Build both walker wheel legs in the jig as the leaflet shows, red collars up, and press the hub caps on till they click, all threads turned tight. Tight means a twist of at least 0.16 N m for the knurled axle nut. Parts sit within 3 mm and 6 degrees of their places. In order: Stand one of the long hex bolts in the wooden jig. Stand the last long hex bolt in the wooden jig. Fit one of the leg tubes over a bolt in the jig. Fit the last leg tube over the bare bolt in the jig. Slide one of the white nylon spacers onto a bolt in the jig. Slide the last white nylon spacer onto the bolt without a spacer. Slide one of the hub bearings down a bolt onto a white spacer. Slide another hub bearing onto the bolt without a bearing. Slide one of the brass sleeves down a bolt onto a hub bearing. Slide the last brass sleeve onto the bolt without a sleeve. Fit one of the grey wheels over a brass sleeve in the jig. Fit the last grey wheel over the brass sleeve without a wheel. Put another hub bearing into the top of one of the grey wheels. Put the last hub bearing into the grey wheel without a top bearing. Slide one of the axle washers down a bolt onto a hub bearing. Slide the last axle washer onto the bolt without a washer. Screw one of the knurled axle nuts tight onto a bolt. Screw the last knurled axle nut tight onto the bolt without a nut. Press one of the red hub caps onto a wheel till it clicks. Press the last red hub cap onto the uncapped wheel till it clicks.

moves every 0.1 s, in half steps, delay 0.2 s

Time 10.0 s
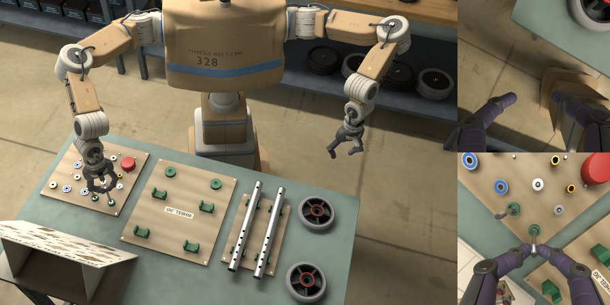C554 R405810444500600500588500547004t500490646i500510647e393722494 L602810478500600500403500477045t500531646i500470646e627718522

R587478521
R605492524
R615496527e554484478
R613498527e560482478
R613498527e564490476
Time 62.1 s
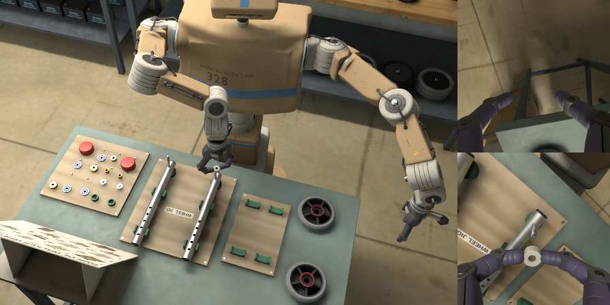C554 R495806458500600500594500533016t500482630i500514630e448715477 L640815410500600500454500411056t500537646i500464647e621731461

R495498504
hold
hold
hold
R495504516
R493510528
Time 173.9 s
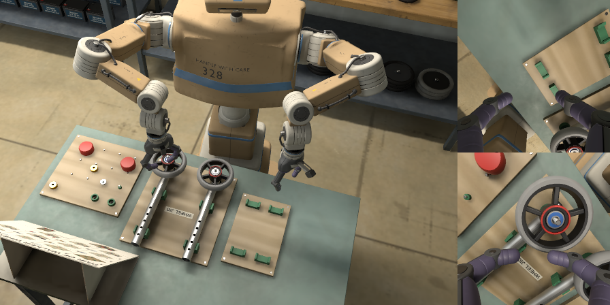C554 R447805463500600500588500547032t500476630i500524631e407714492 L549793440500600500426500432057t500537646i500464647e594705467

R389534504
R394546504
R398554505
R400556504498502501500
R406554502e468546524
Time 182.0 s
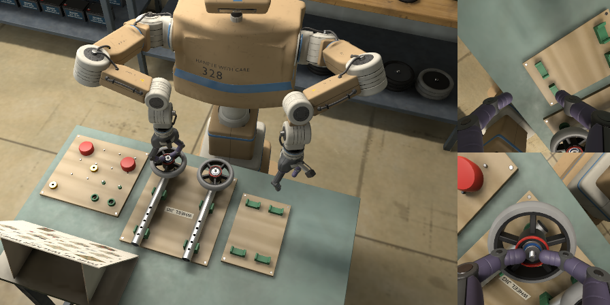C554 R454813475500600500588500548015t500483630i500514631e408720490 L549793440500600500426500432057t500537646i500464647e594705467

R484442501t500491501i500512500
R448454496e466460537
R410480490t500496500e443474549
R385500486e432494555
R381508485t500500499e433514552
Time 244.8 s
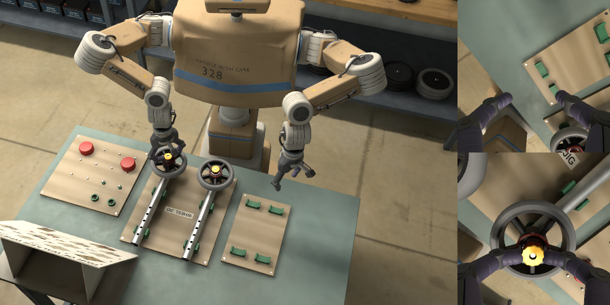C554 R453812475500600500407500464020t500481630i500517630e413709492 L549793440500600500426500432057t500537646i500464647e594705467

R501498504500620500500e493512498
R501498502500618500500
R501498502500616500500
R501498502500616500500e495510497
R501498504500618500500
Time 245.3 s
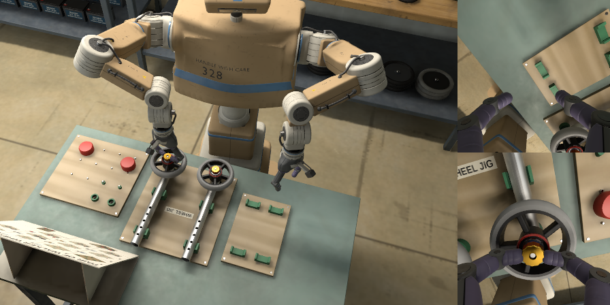C554 R453812475500600500422500563020t500481630i500517630e411712491 L549793440500600500426500432057t500537646i500464647e594705467

R501498504500618500500
R501498502500618500500
R501498502500620500500e499508498
R501498502500616500500
R501498502500616500500
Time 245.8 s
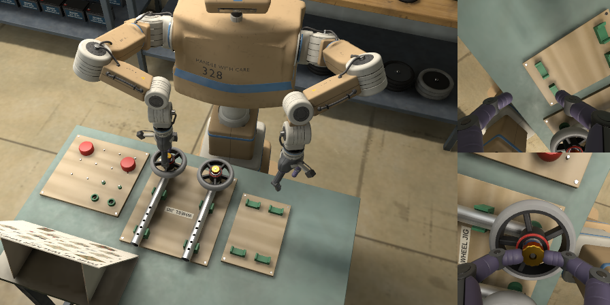C554 R454812475500600500515500599020t500481630i500517630e409716491 L549793440500600500426500432057t500537646i500464647e594705467

R501498502500620500500
R501498502500620500500
R501498502500618500500e499508498
R501498502500618500500
R501498502500618500500
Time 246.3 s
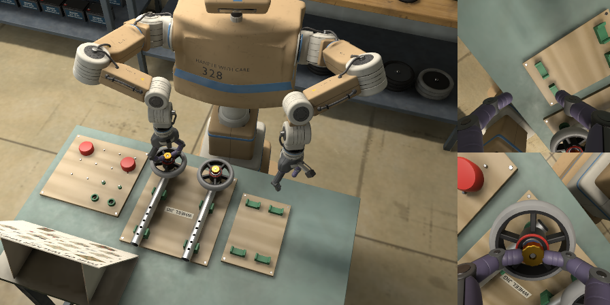C554 R454812475500600500593500537020t500481630i500517630e408718490 L549793440500600500426500432057t500537646i500464647e594705467

R501498502500618500500
R501498502500618500500e504498499
R501498502500616500500e508488499
R501498502500620500500
R499498503500618500500e497506499
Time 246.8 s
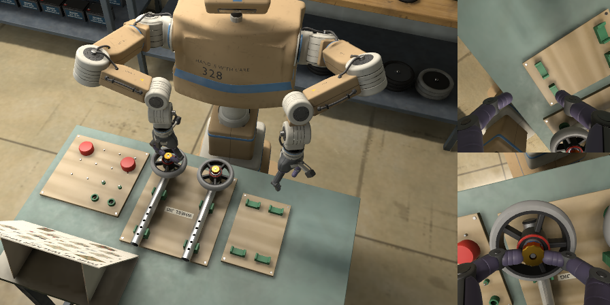C554 R454812474500600500579500438020t500481629i500517630e408720490 L549793440500600500426500432057t500537646i500464647e594705467

R499498503500594500500
R499498503500548500500
R501498504
hold
hold
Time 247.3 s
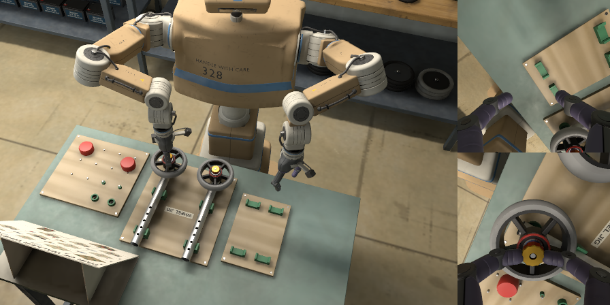C554 R453812474500600500516500401020t500481629i500517630e408720490 L549793440500600500426500432057t500537646i500464647e594705467

hold
hold
hold
Rt500509495i500485492
R501498502500496500500t500500499i500499500
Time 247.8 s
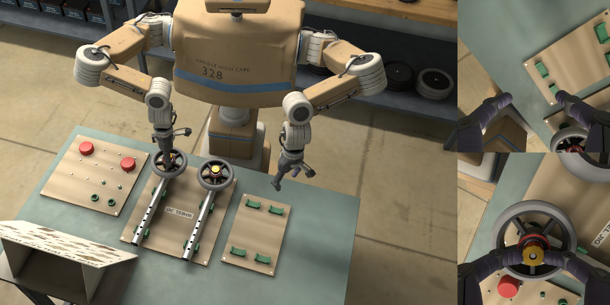C554 R454812475500600500517500401020t500481629i500517630e408720490 L549793440500600500426500432057t500537646i500464647e594705467

R501498502500482500500t500498500i500502500
R501498502500464500500t500496500i500504500
R501498502500432500500t500495501i500506500
R501498504500404500500t500495501i500506500e504490501
R501498504500390500500t500498500i500504500
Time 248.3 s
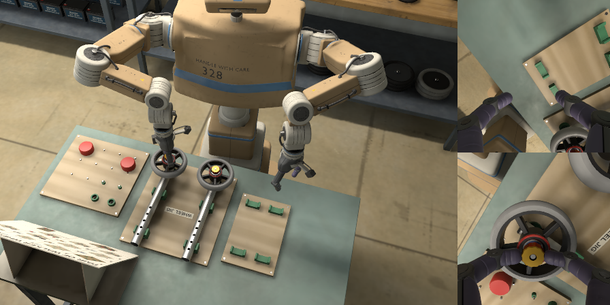C554 R454812475500600500535500406026t500478629i500520630e408720490 L549793440500600500426500432057t500537646i500464647e594705467

R499498504500384500500t500501500i500501500
R499496503500386500500
R499498503498386501500e507486502
R501498502498384501500
R501498504500384500500
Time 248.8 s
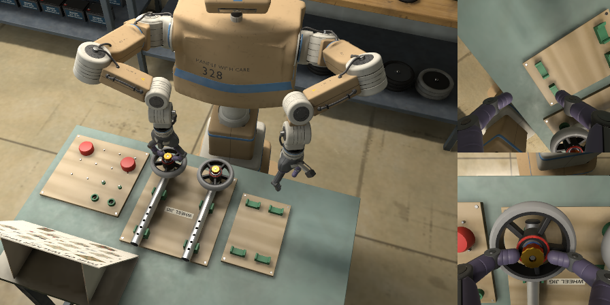C554 R454812475500600500597500476032t500476630i500524631e409718490 L549793440500600500426500432057t500537646i500464647e594705467

R501496504500384500500
R499498503500388500500e504490501
R499498503500388500500
R499498503500384500500
R499496503500386500500
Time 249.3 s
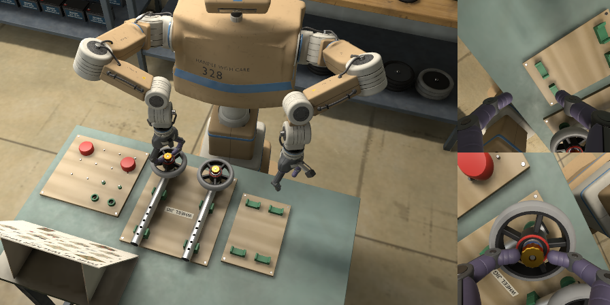C554 R454813475500600500571500570031t500476630i500524631e410715491 L549793440500600500426500432057t500537646i500464647e594705467

R499496503500382500500e507488502
R499498504498384501500
R499498503498384501500
R501498502500386500500e506492500
R501498502500384500500
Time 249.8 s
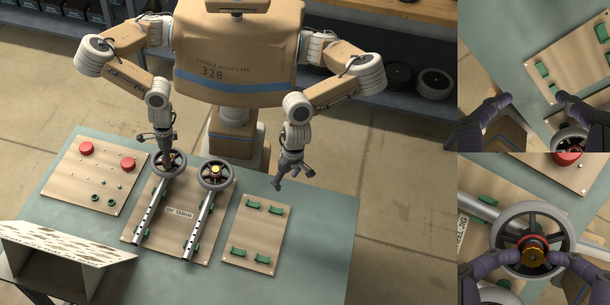C554 R453813475500600500478500598031t500476630i500524631e411712491 L549793440500600500426500432057t500537646i500464647e594705467

R499498503500384500500e509488501
R498496501500384500500
R500496500500384500500
R501498502500386500500
R501498502500384500500e509488501
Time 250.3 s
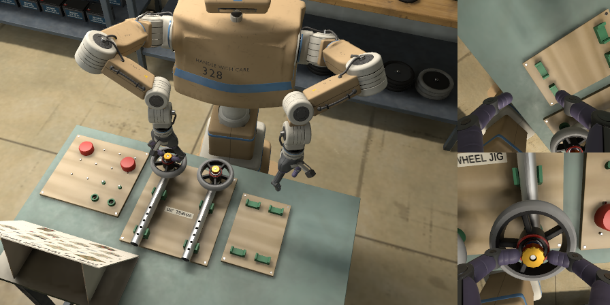C554 R453812475500600501405500532031t500476630i500524631e413709491 L549793440500600500426500432057t500537646i500464647e594705467

R501498502499384498500e503496501
R501496502499386498500e496506499
R499498503500386500500
R499498503500386500500
R501498502500394500500
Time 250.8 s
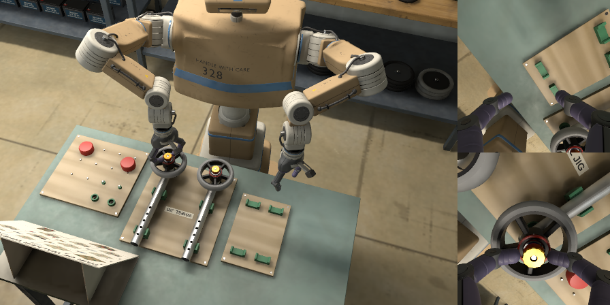C554 R453812475500600500423500436031t500476630i500524631e414708492 L549793440500600500426500432057t500537646i500464647e594705467

R503498501500430500500
R501498502
R499498503500496500500
hold
Rt500505500i500495500
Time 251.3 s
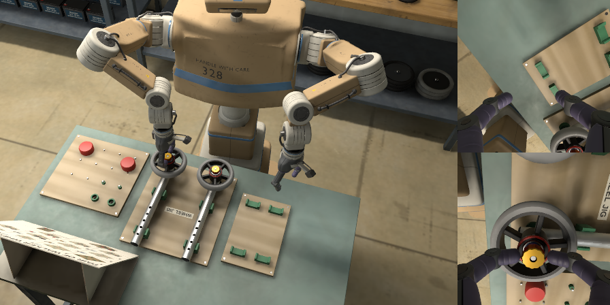C554 R453813475500600500474500403031t500476630i500524631e415707492 L549793440500600500426500432057t500537646i500464647e594705467

R501496502
Ri500495500
Rt500498500i500499500
Rt500505496i500489494
Rt500512492i500479487
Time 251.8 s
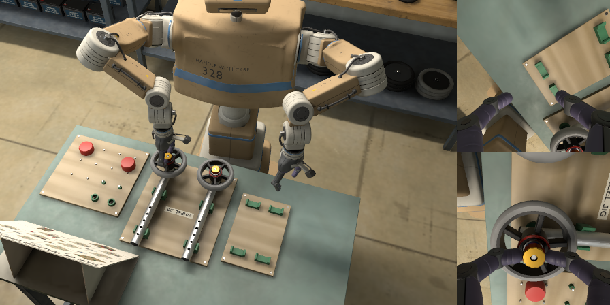C554 R453812475500600500474500403025t500479631i500521631e415707492 L549793440500600500426500432057t500537646i500464647e594705467

R501498502500506500500t500518489i500474482
R499498503500546500500i500476484
R499496503500588500500t500518490i500474484e494506500
R499496503498612501500
R499496503498616501500
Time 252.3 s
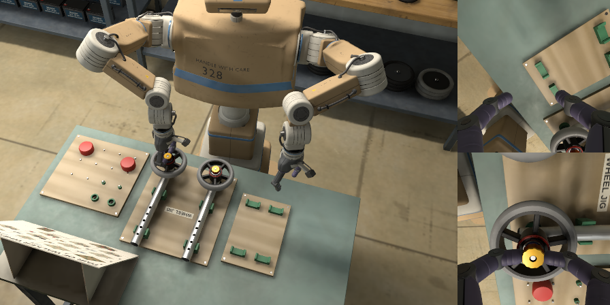C554 R453813475500600501454500411022t500480629i500518629e415708492 L549793440500600500426500432057t500537646i500464647e594705467

R499498504500618500500
R499498504500620500500e493510498
R499498504500618500500
R501498504500618500500
R501498502500616500500
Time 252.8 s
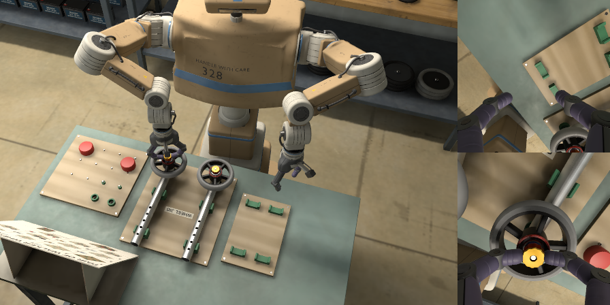C554 R453813475500600500400500494021t500480629i500518630e412710491 L549793440500600500426500432057t500537646i500464647e594705467

R501498502500618500500e497510497
R501498504500618500500
R501498504500620500500
R501498504500618500500
R501498502500618500500e497512497
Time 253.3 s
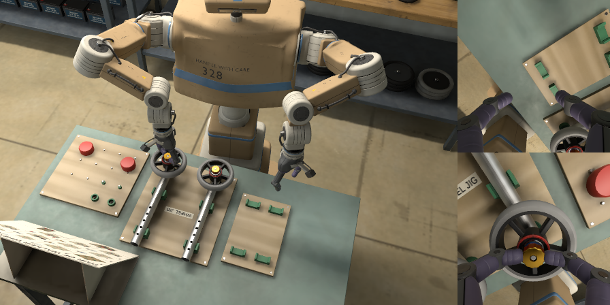C554 R453813475500600500444500583021t500480629i500518630e411713491 L549793440500600500426500432057t500537646i500464647e594705467

R501498502500618500500
R501498502500616500500
R501498504500620500500e497512497
R501498502500616500500
R501498502500616500500
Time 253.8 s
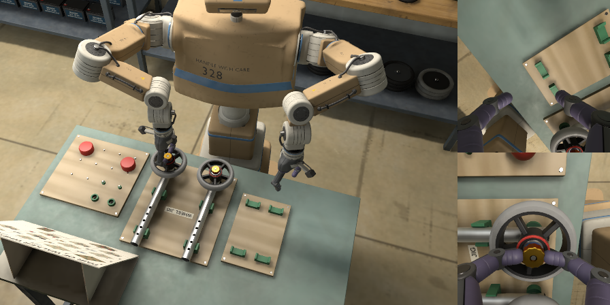C554 R453813475500600500544500590021t500480629i500518630e409716491 L549793440500600500426500432057t500537646i500464647e594705467

R501498502500618500500e497512497
R501498502502616499500
R501498502500618500500e501508497
R501498502500620500500
R501498502500618500500
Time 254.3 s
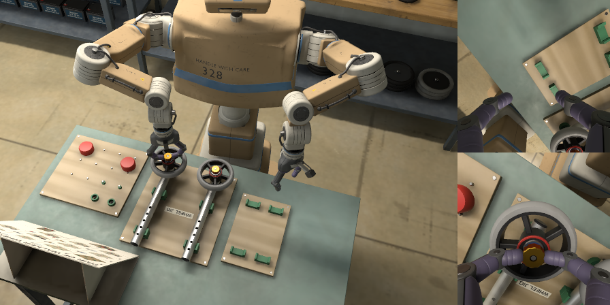C554 R453813475500600500600500508021t500480629i500518630e408719490 L549793440500600500426500432057t500537646i500464647e594705467

R500498500500618500500
R500498500500618500500e499502498
R499498503500618500500e504488501
R499498503500610500500
R501498502500572500500
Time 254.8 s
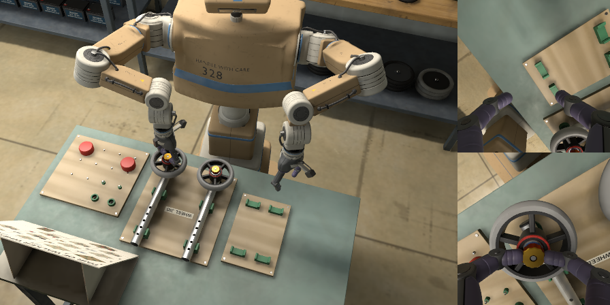C554 R453813475500600500557500418021t500480629i500518630e408721490 L549793440500600500426500432057t500537646i500464647e594705467

hold
hold
hold
Rt500509496i500485493
R501498502500496500500t500499500i500499500
R501498502500484500500t500498500i500502500
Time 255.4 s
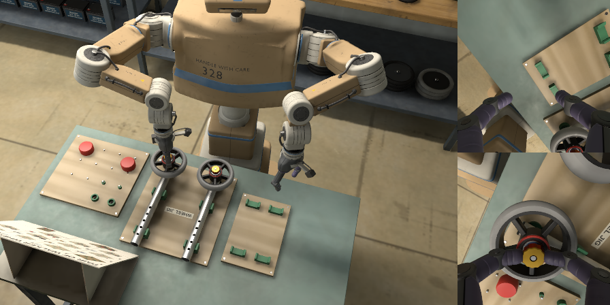C554 R453813475500600500519500402021t500480629i500518630e408720490 L549793440500600500426500432057t500537646i500464647e593705467

R501498502500464500500t500496500i500504500e504490501
R501498504499432498500
R499498504500404500500
R499498504498388501500i500502500
R501498502498386501500
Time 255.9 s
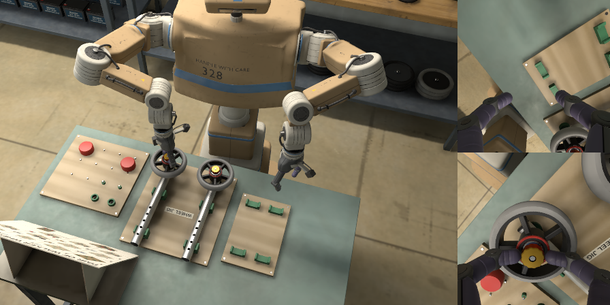C554 R454813475500600500551500414029t500476630i500522630e409719490 L549793440500600500426500432057t500537646i500464647e594705467

R501496502500384500500e504488501
R501496502500386500500
R501498504500386500500
R499498504500386500500e507490502
R499498504500386500500
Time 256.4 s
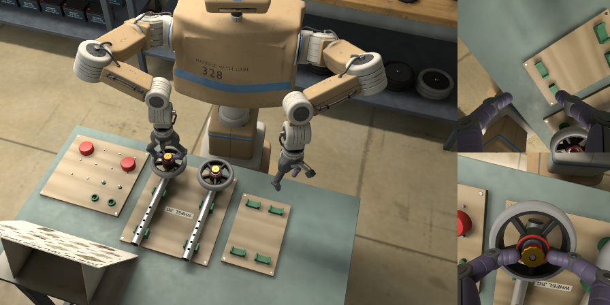C554 R454813475500600500600500497031t500476630i500523630e409716490 L549793440500600500426500432057t500537646i500464647e594705467

R499496503500386500500
R501498502500384500500
R499498503500384500500e509488501
R499498504498384501500
R499496504498386501500
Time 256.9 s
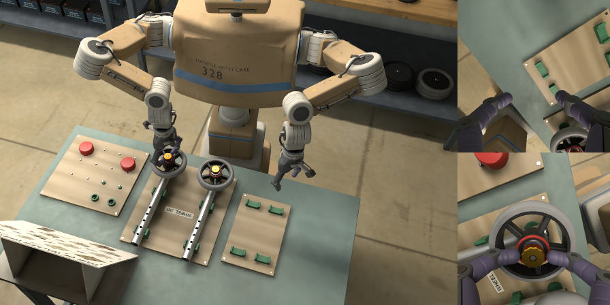C554 R454813475500600500555500584031t500476630i500523630e410714491 L549793440500600500426500432057t500537646i500464647e594705467

R499496503500386500500
R499498503500386500500e506492500
R499498503500386500500
R501498502500384500500
R500498500500386500500e511488501
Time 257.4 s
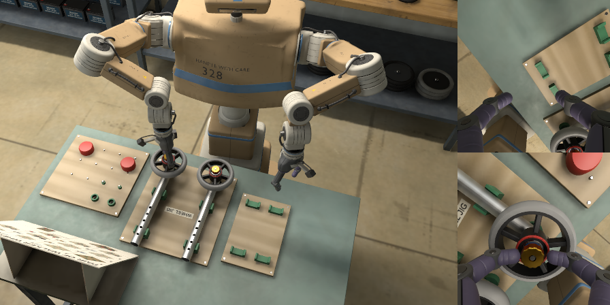C554 R453813475500600500458500591031t500476630i500523630e412711491 L549793440500600500426500432057t500537646i500464647e594705467

R500498500500388500500
R499496503500388500500
R501496502499388498500
R500498500499386498500e497504499
R500498500500384500500
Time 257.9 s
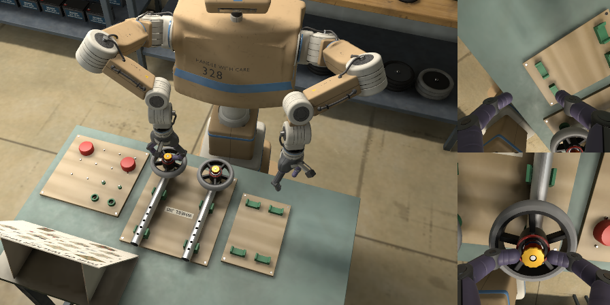C554 R453813475500600501401500512031t500476630i500523630e414708491 L549793440500600500426500432057t500537646i500464647e593705467

R501498502498386501500
R501498502498386501500
R501498502500384500500
R501498502500392500500
R501496502500430500500
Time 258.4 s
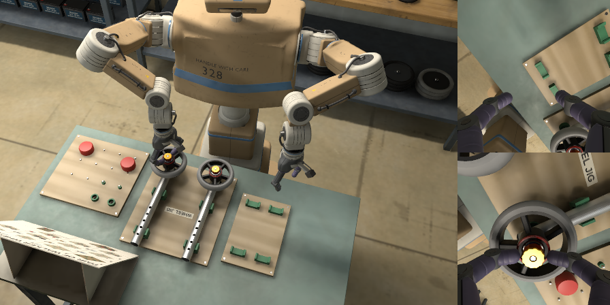C554 R453813475499600500437500422031t500476630i500523630e415707492 L549793440500600500426500432057t500537646i500464647e594705467

R499496503500474500500
hold
hold
Rt500506500i500495500
hold
Ri500495500
